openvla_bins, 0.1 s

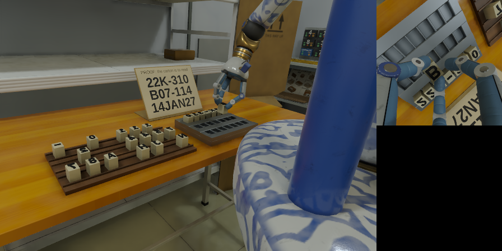R 111 -76 804, -38 92 10, -86 -40 33, 26, tips 0 -23 147, 15 9 144, -19 12 147. Base. Camera 315, 5 -93 -37

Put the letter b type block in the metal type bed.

137 126 137 128 128 128 18 128 128 128 128 128 128 128 128 128 128 128 128
